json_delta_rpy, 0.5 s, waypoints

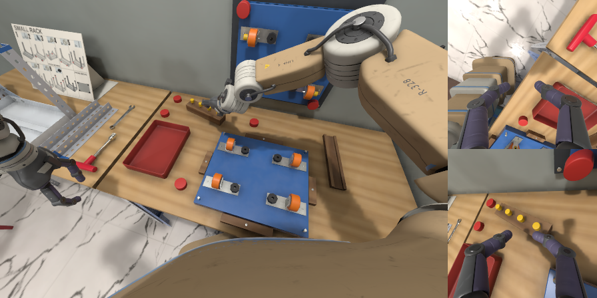R 612 -108 105, 71 14 -69, -23 -88 -41, 35, tips 0 -26 146, 0 25 146. L 349 321 140, 0 0 -100, 100 5 0, 42, tips 0 30 146, 0 -29 147. Base. Camera 92 -17 553, 56 -14 -81, -25 -97 0

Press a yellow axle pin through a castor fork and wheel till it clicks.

{"right": {"position": {"x": 48.8, "y": 9.2, "z": -5.9}, "rotation": {"roll": -25.4, "pitch": -7.6, "yaw": 23.2}, "grip": 0.28, "thumb": {"thumb_x": 0.0, "thumb_y": 0.2, "thumb_z": 0.0}, "index": {"index_x": 0.0, "index_y": -0.3, "index_z": -0.1}}, "left": {"position": {"x": 0.0, "y": -0.1, "z": 0.2}, "rotation": {"roll": 0.1, "pitch": 0.0, "yaw": 0.0}, "grip": 0.34, "index": {"index_x": 0.0, "index_y": -0.7, "index_z": 0.0}}}
